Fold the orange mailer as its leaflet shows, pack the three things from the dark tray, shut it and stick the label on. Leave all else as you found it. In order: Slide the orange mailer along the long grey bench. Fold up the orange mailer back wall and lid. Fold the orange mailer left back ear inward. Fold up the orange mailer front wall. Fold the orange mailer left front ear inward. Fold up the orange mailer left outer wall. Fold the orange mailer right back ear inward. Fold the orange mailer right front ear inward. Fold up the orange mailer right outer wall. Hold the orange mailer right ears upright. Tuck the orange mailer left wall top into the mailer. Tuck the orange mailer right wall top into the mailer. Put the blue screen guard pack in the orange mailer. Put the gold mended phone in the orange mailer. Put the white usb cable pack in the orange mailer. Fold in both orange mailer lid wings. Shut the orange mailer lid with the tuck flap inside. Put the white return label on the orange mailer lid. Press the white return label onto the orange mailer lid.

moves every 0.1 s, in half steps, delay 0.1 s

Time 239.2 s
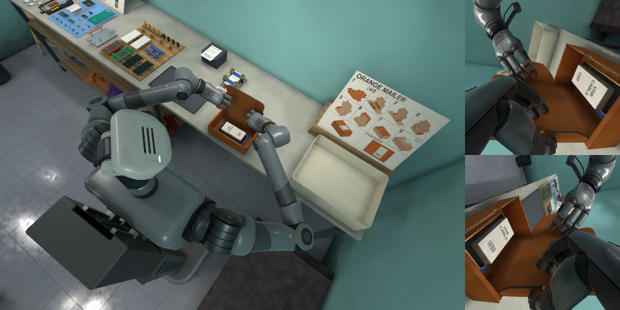C564 R546702390526577559416488553034t517523622i526572624m506575624r485573621e572687266 L506702417544577547418512557033t517477623i526429624m506425624r485427621e385688383

R494506499503502499500t501502500i500501500m500500501 L501504494504498497500t501494500i500503500m500504500r500505500
R494504499t501505499i500499500m500499500 L501502494501500498500t500494499i500503500m500503500
R495504497502500501500t501502500i500501500m500501500 L501502494t500497500i500500499m500501500
Rt501504499i500499500m500500499 L500504496t501495499i500501500m500501500
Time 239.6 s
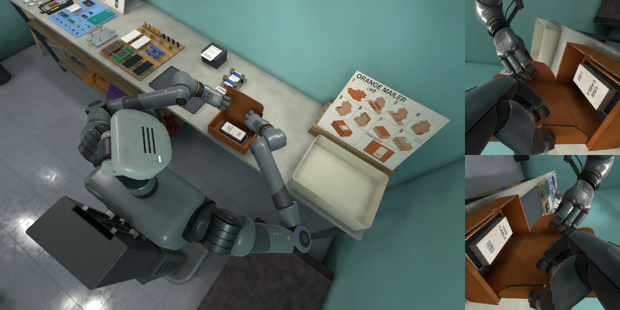C564 R544703390528575560417487554034t517523623i526572624m506575624r485573621e571688265 L506702416545575549418513556025t517473623i525433624m506430624r486432621e384689382

R497502496503500499500t501501500i500501500m500501500 L500504496501500498500t500498499i500499500m500499500
R496504495t501504499i500499500m500499500 L498504495502500496500t501495499i500501500m500501500
R496504495504500497500t501501500i500501500m500500501 L497504494504500497500t501498500i500499500m500499500
R496506495504500497500t501504500i500499500m500499500 L496504495505500496500t501495499i500501500m500501500
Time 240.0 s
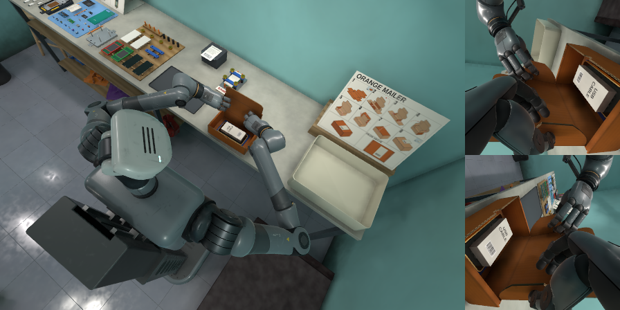C564 R544703389528574562417486554034t517523623i526572624m506575624r485573621e571689264 L505703415546574549418514556024t517472622i525433624m506430624r486433621e383690381

R497506494506500497500t501501500i500501500m500501500 L496506495506500497500t501499499i500499500m500499500
R496506491507500495500t501504500i500499500m500500499 L494506494507500495500t501496499i500501500m500501500
R498506492507500495500t501501500i500501500m500501500 L495508493507500495500t500499500i500499500m500499500
R498508492507500495500t501504499i500499500m500499500 L494506494507500495500t501496500i500501500m500501500
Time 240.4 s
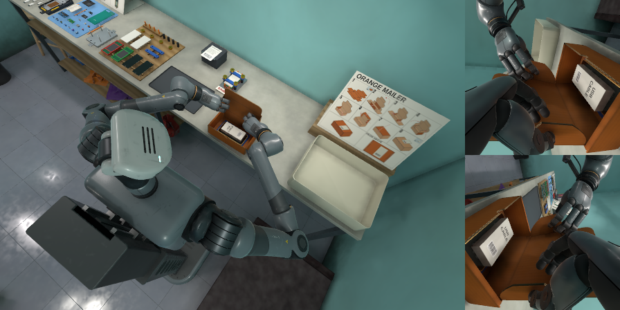C564 R543704388530570565416486553034t517523623i526572624m506575624r485573621e570691261 L505704414548570553419514556024t517472622i525433624m506430624r486433621e381691378

R498506492507500495500t501505499i500499500 L494506494506500497500t501495499
Rt501510498i500494499m500494499r500498500 L496504498504500497500t501491498i500505499m500505499r500502500
Rm500495500r500495500 Li500505499r500505500
Rt501508499i500495500m500495500r501494500 Lt501493498i500504499m500504499
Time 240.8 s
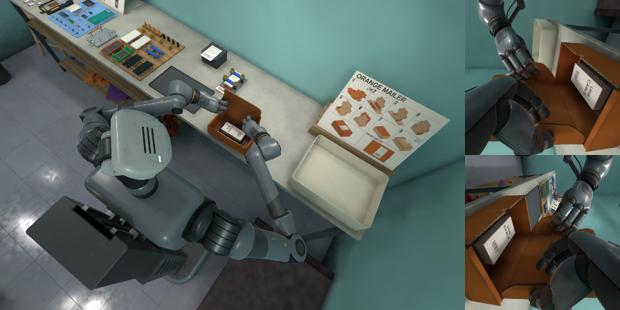C564 R543705386532566568416486553029t517526622i526570624m506574624r485573621e568693258 L503705413550566556419514557020t517469622i525435624m506432624r486433621e379692376

Rt501507499i500496500m500497500r500495500 L501500498t501494499i500503500m500503500r500504500
Rt501506499i500496500m500497500r500496500
Rt500506499i500496500m500496500r500496500 Lt501495499i500502500m500502500r500502500
Rt500506499i500497500 Lt501494499i500503500m500502500r500502500
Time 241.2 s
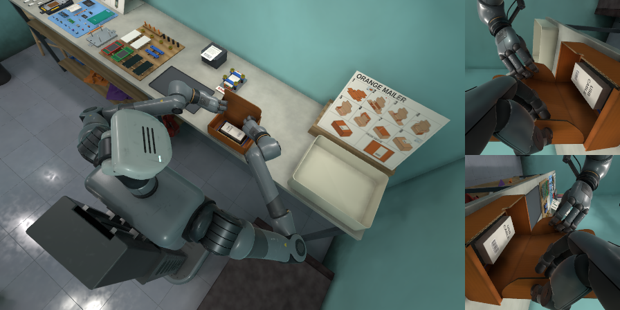C564 R543705386532566568416486553017t517532622i525563623m506568624r486565621e568693258 L504705413550566555419514557010t516465621i525440623m506437623r486439621e379692376

Rt501507499i500497500m500497500r500497500 Lm500502500r500502500
Rt501507498i500497499m500497499r500497500 Lt502494499i500502500m500502500r500502500
Rt501507498i500497499m500497499r500497500 Lt502494499i500502500m500503500r500503500
Rm500497500r500497500 Li500502500
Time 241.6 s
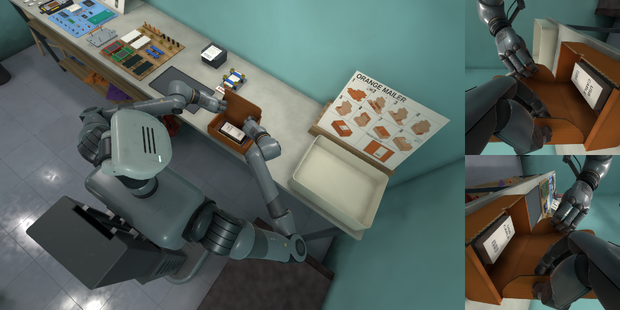C564 R543705387532566568416486553009t517536621i525559623m506563623r486562621e568693258 L504705413550566555419514557005t517462621i524443623m506439623r486441621e379692376

Ri500498500 Lt501494499i500503500m500503500r500503500
Lt501494498i500503499
Rt501505499i500498500m500498500r500499500 Lt501494498i500503499m500502500r500502500
Rr500498500 Lt501493498i500504499m500502500r500502500
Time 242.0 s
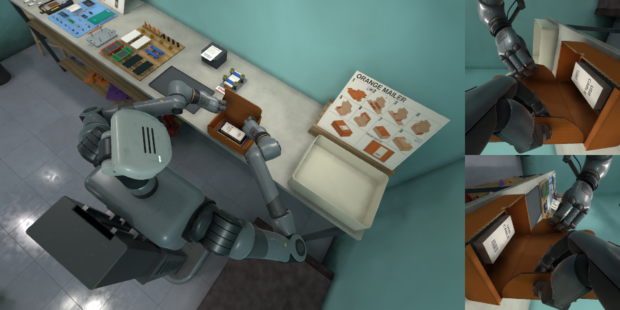C564 R543705386532566568416486553005t517538621i524557623m506561623r486559621e568693258 L504705413550566555419514557001t517460622i524444623m506442623r487444621e379692376

Rt500505499i500498500m500498500 Lr500503499
Rt500505499r500498500
Rt501506499i500498500m500498500r500498500 Lt501494498m500501500
R497504496504500497500i500497499 L496504498504500497500t501496499i500502500
R492514489514498492500t501506498m500498500r500498500 L491512491514500492500
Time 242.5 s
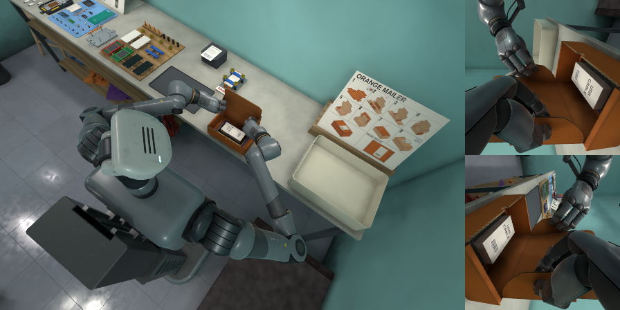C564 R543705386532566568416486553001t517540622i524556623m506558623r487556621e568693257 L504705413551566556419514557000t517461622i524445623m506444624r487445621e378693375

R489522483522498485500t501506498i500496499 L485522482521498486500t501494498i500503499
R486528479527498480500t501507498 L482528479527498483500t502493498
R485532481529498480500m500499500r500497499 L484530480531500481500t502491497i500504498
R485534481529500480500i500496499 L485534481532500479500
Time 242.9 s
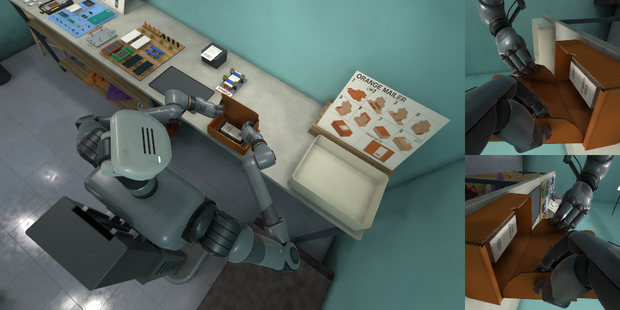C564 R541709383537550578414487549000t517540622i524556623m506557623r487555621e560701248 L501708409556550565420513559000t517461622i524445624m506444624r487444621e372699364

R489536483529500480500i500495499m500499500 L487534482532498479500m500502499
R490538485530500478500t502508498 L490536485531498481500
R492538486530500478500m500498499 L491536488529500480500
R492538489527500480500t502509497 L492534489528500481500
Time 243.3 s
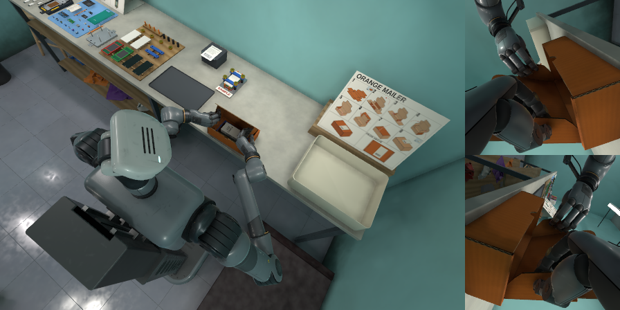C564 R539714380542528586412489547000t517540622i524555624m506556624r487555621e549708241 L499713406561528574422511561000t517460622i524445623m506444623r487444621e370704353

R492530493521500486500i500495498 L495526493521500486500
R496518495511500492500t502510497 L497514496511500492500
Ri500494498m500499500 Lt502492498i500503499m500501500r500502499
Lt502491497i500504499
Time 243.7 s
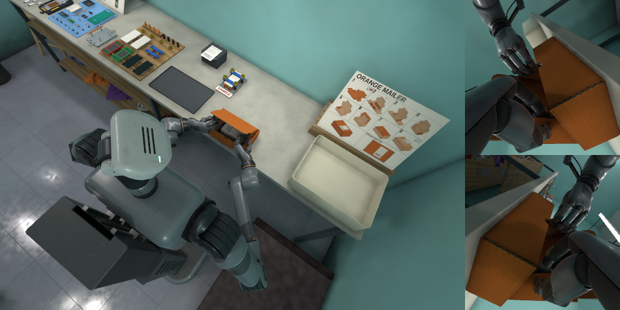C564 R538718379545510589411490546000t517540622i524555624m506556623r487554621e539712237 L498718405564510577423509563000t517460622i524445623m506444623r487444621e369706347

R500504500 L500500500
Li500505498m500502499
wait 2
L498498499
Lt502491497
hold
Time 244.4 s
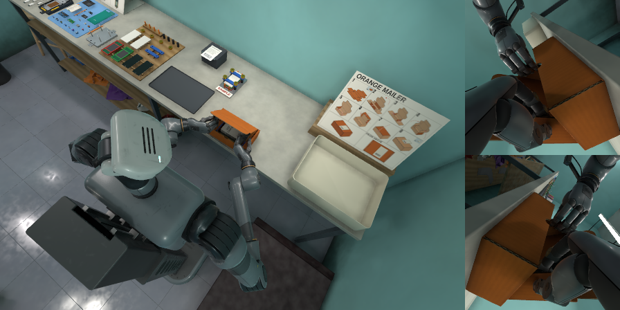C564 R538718378545510589411491546000t517540623i524555624m506556624r487554621e539712237 L498718405564510577423509563000t517460622i524445623m506444624r487444621e369706347

hold
R503502499496500503500t502506498i500496499r500499500
R504502497493500505500t500501500i500499500m500499500r500499500 L500500500
R506500497490500506500t500499500i500501500m500501500r500501500
R506500497489500508500r500500499
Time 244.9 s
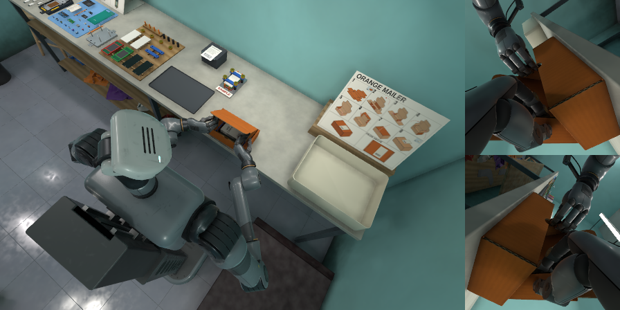C564 R538718378544514589412490546000t516538623i524555624m506556624r487555622e542711237 L497718405564510577423509563000t517460622i524445623m506444624r487444621e369706347

R507500499489500508500r500500499
R507498499490500506500
R505496498490500506500t501497499i500505500m500505500r500504500
R505498498492500507500t501489500i501511500m500511500r499509499
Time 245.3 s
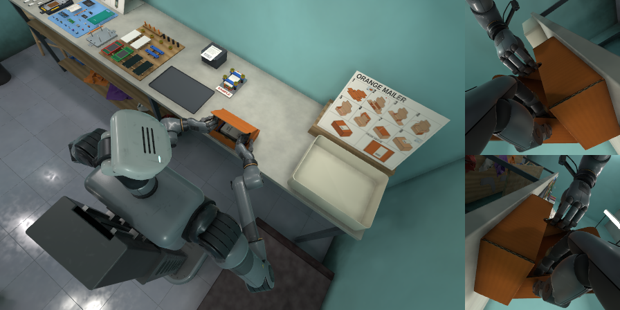C564 R539718377543523587412490546003t516537623i524556624m506557624r487557621e546708237 L497718405564510577423509563000t517460622i524445623m506444624r487444621e369706347

R505498498494500503500t501483501i501514501m500514501r499515500
R501498498496500503500t500488501r499513499
R495496488489500508500r499507500
R487492477478500515500i500502500r500501500
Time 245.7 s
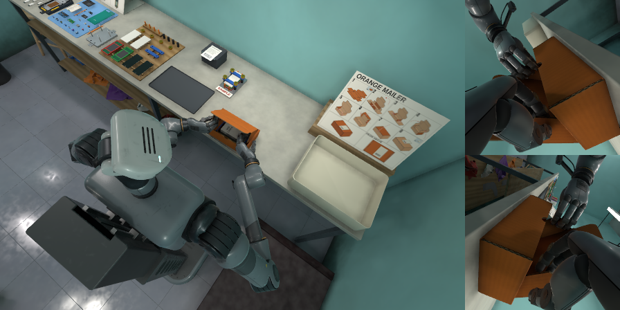C564 R540719377542529586412489547031t517523623i526570625m506571624r485572621e549705237 L497718405564510577423509563000t517460622i524445623m506444624r487444621e369706347

R483490468469502519500
R486488463465502522500
R501484460467500523500e556430489
R523480458467500523500e565402485
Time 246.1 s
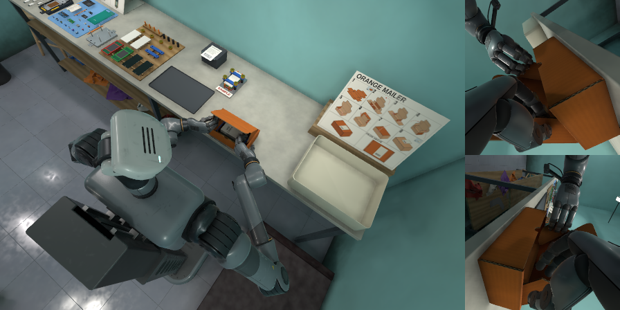C564 R537717369537553576414487550033t517522623i526571625m506571625r485572621e559695234 L497718405564510577423509563000t517460622i524445623m506444624r487444621e369706347

R545476454468500521500e570364481
R561468458472502519500t500498500i500503500m500503500r500502500e561338483
R555448478478512520500t500497500r500503500e538376493
R539432499485524519500t500498500r500502500e502494501
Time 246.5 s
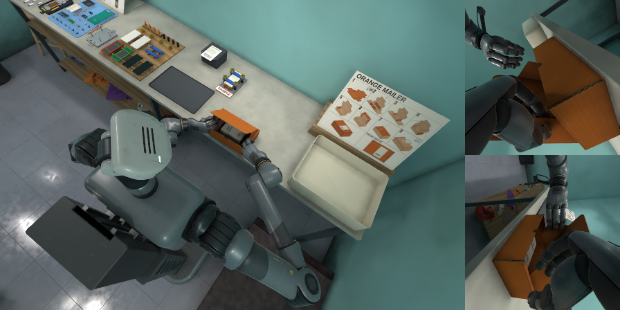C564 R545713360529572563416487553034t517521623i526572625m506572625r485572621e569672232 L498718405564510577423509563000t517460622i524445623m506444624r487444621e369706347

R528434506489526517500t500496500i500503500m500503500r500504500e474602511
R524446502490524515500e470616522
R516470500495514509500m500502500r500502500e482564520
R506490501499506502500
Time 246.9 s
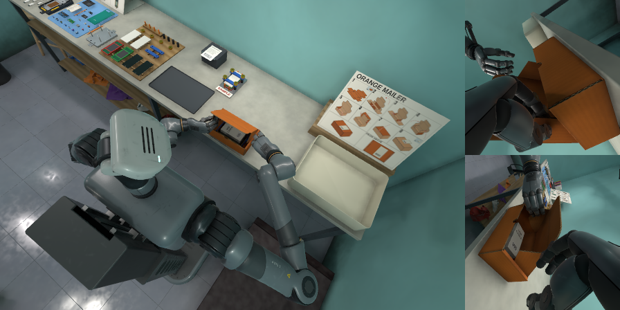C564 R552700360529581551428483568042t517518623i526576625m506576625r485577621e567681234 L497718405564510577423509563000t517460622i524445623m506444624r487444621e369706347

hold
hold
hold
R494488511496506503500t500498500i500503500m500502500r500502500e474574543 Lt503490497m500502500r500502500
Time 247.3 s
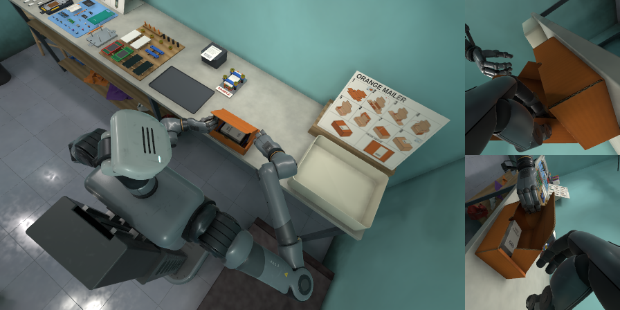C564 R553699360529582550430483569043t517517623i526576625m506577625r485577621e566684235 L497718405564510577423509563000t517460622i524445623m506444624r487444621e369706347

R486472522494514506500i500502500e460616585
R477462531493520510500t500495500i500505500m500505500r500505500e480578596
R473460533491524509500t500498500i500501500m500502500r500502500e510520585
R472466535490528510500t500494500i501506500m500506500r499506500
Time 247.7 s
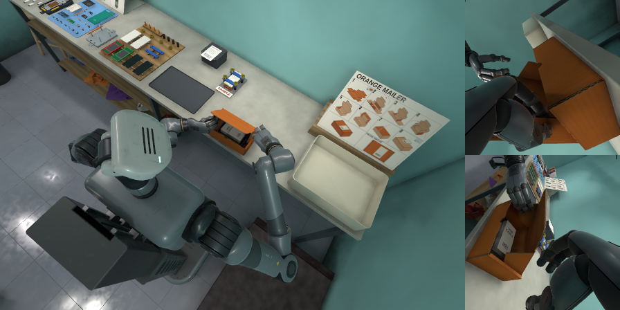C564 R549693364530585543439483577050t517513623i527580625m506580625r484580621e562699253 L497718405564510577423509563000t517460622i524445623m506444624r487444622e369706347

R469474536490530515500t500499500i500502500m500501500r500501500 Lr500503499
R464480537489534519500t500494500i501506500m500506500r499506500
R461486538490536522500t500498500i500501500m500501500r500501500
R459494542485538524500t500493500i501506500m500507500r499507500
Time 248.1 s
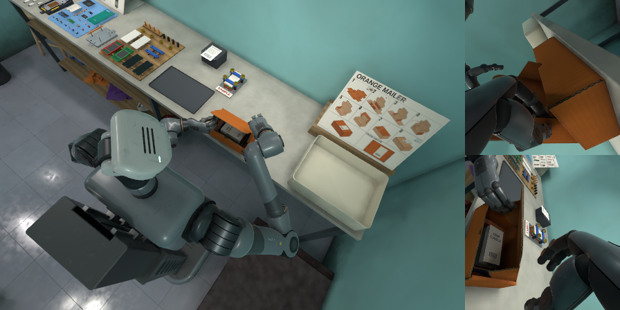C564 R543688370529591530457484589057t516510624i527584625m506584625r484584621e565698266 L497718405564510577423509563000t517460622i524445623m506444624r487444622e369706347

R460500544477538522500t500498500i500502500m500502500r500502500
R460506549467538519500t500493500i501507500m500507500r499506500
R460510553461536517500t500498500i500502500m500502500r500502500
R461514559455532516500t500493500i501507500m500507500r499507500e481444615
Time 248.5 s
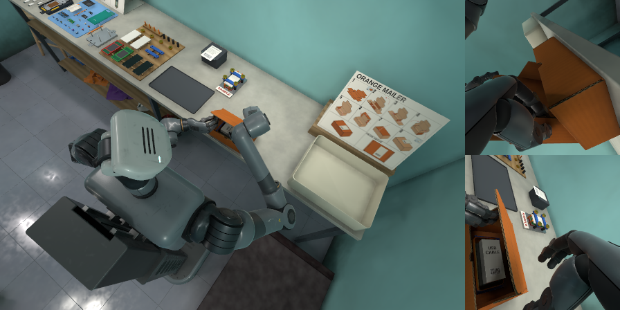C564 R534688379521598506486497599067t516505624i527589625m506589625r484589621e563694289 L497718405563510577423509563000t517460622i524445623m506444624r487444622e369706347

R463520560448530515500t500497500i500502500m500502500r500503500e490414606
R466522559447530514500t500493500i501507500m500507500r499507500e490402595
R467520557451530514500t501497500i500503500m500503500r500503500e476408585
R472520546459526512500t501493500i501507500m500507500r499507500e471426566
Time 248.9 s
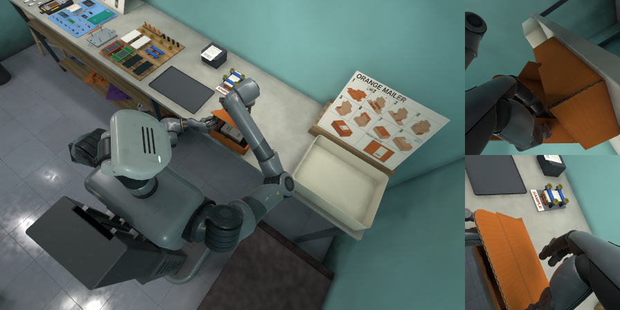C564 R526693390507593465508534594079t516499624i528595625m506595625r483595621e560678312 L497718405563510577423509563000t517460622i524445623m506444624r487444622e369706347

R477522533470522509500t500497500i500502500m500503500r500503500e472448546
R485522519485516506500t500494499i501506499m500507500r499507500e486472522
R491520509498510504500t500498500i500501500m500503500r500503500e499492502
R496516500506506501500t500495499i501507498m500506500r499506500e512498491
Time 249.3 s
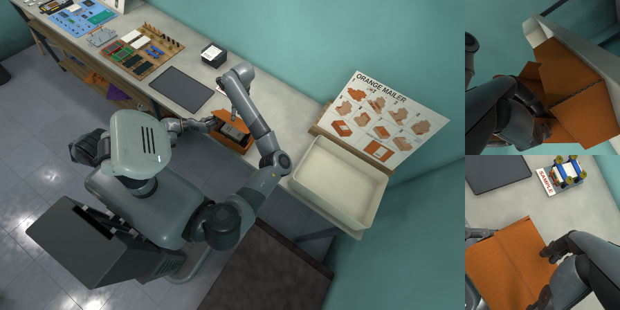C564 R520697397494582444520556580091t517492623i528599626m506601625r483601621e554666324 L497718405564510577423509563000t517460622i524445623m506444624r487444622e369706347

R497514494509504500500e517502486
R497510496
hold
hold
